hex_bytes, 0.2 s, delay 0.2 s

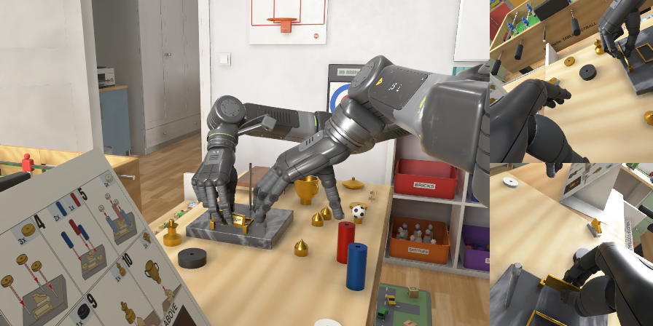R -34 326 829, 15 98 -11, -34 -6 -94, 0, tips 16 40 124, 23 54 125, 6 53 125, -10 43 56, -22 42 51. L 86 246 653, 2 99 14, 99 0 -13, 96, tips 15 12 123, 21 -106 124, 4 -106 125, -13 -107 122, -28 -104 102. Base. Camera 1125, 0 25 97, 100 0 0

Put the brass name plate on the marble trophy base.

8167FA80B800800800FFF800800800800800800800800800800800800800800800800800800800800800000800800800800800800800800800800800800800800800800800800
